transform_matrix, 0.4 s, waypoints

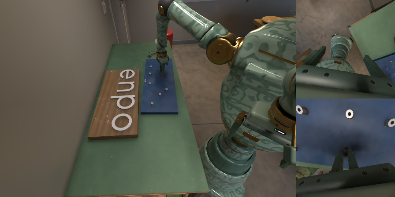R -70 -630 54, 4 8 -100, -53 -85 -9, 14. L 348 -17 333, 0 0 -100, 0 -100 0, 110. Base. Camera 635 -99 698, -49 -49 -73, -66 75 -6
right matrix: 0.849 -0.527 0.044 -0.070 -0.528 -0.845 0.082 -0.630 -0.007 -0.093 -0.996 0.054; gripper: 0.014
left matrix: 1.000 0.000 -0.001 0.348 0.000 -1.000 0.000 -0.017 -0.001 0.000 -1.000 0.333; gripper: 0.110
base: 0.000 0.000 0.000

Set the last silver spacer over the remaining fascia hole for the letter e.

right matrix: 0.850 -0.524 0.059 -0.071 -0.527 -0.843 0.107 -0.632 -0.006 -0.122 -0.993 0.041; gripper: 0.000
left matrix: 1.000 0.000 0.000 0.348 0.000 -1.000 0.000 -0.016 0.000 0.000 -1.000 0.334
